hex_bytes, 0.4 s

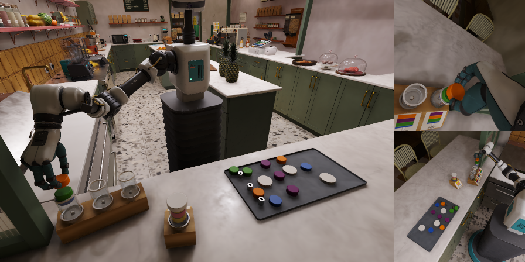R -389 369 416, 0 100 0, 5 0 -100, 35, tips 16 21 124, 24 70 125, 6 72 125, -10 43 56, -22 42 51. Base. Camera 580, -1 48 88, 100 2 0

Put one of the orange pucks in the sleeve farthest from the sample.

7A880F8217FE7FF810CAA800800800800800800800800800800800800800800800800800800
